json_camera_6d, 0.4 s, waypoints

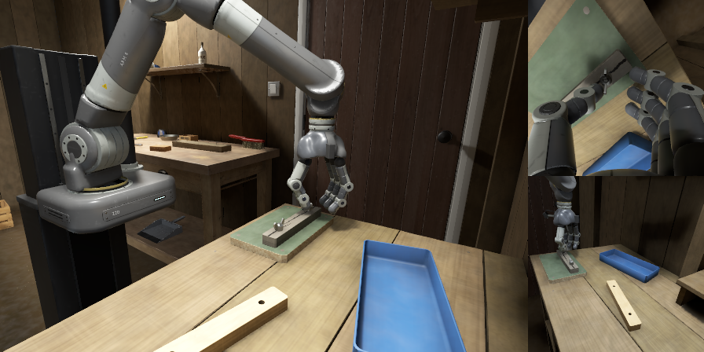R 133 63 720, -1 97 25, 98 -4 18, 34, tips 0 -30 176, 30 27 178, 0 27 178, -30 27 178. Camera 310, 1 -97 -25
{"arm": {"position": [0.133, 0.063, 0.720], "rotation": [-0.186, -0.246, 0.951, 0.983, -0.041, 0.182], "gripper": 0.034, "thumb": [0.000, -0.030, 0.176], "index": [0.030, 0.027, 0.178], "middle": [0.000, 0.027, 0.178], "ring": [-0.030, 0.027, 0.178]}}

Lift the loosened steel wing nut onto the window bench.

{"arm": {"position": [0.126, 0.064, 0.719], "rotation": [-0.154, -0.246, 0.957, 0.987, -0.085, 0.137], "gripper": 0.023, "thumb": [0.000, -0.024, 0.176], "index": [0.030, 0.021, 0.178], "middle": [0.000, 0.021, 0.178], "ring": [-0.030, 0.021, 0.178]}}
